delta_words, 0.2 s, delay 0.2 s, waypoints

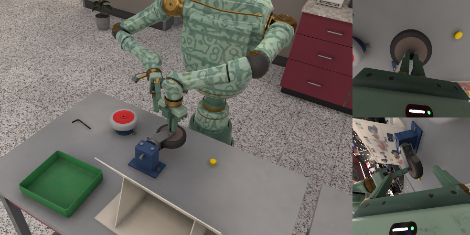R -34 812 1070, 16 48 -86, -9 88 47, 110. L 30 837 951, 1 100 0, 71 0 -70, 10. Base. Camera 966, 4 64 77, 100 -6 0

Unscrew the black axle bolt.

R left 1 down 1 near 1 tipaway 0 L left 4 near 1 tipnear 1 ccw 49 tipleft 1 close 10 B500500500
